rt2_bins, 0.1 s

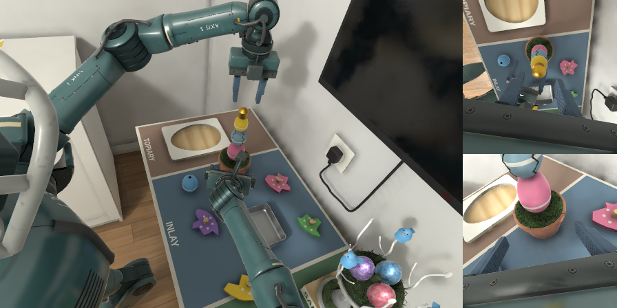R 510 174 78, 47 67 -58, 82 -57 0, 110. L 557 232 302, 0 0 -100, 91 -42 0, 50. Base. Camera 227 -232 689, 38 57 -73, 89 -45 11

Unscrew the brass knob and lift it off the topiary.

0 132 131 123 128 128 128 0 127 128 122 128 128 128 140 128 128 128
